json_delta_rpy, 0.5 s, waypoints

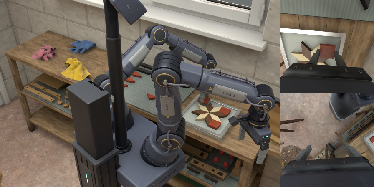R 180 -473 301, -1 0 -100, 44 90 0, 110. L 556 4 64, -1 0 -100, 98 20 -1, 49. Base. Camera -656 -836 1174, 53 60 -60, 73 -68 -3

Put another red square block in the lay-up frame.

{"right": {"position": {"x": 0.1, "y": 0.3, "z": 0.1}, "rotation": {"roll": 0.0, "pitch": -0.5, "yaw": 0.4}}, "left": {"position": {"x": 0.0, "y": 1.3, "z": -4.1}, "grip": 0.38}, "base": {"forward": 0.0, "left": -0.1, "turn_left": 0.0}}
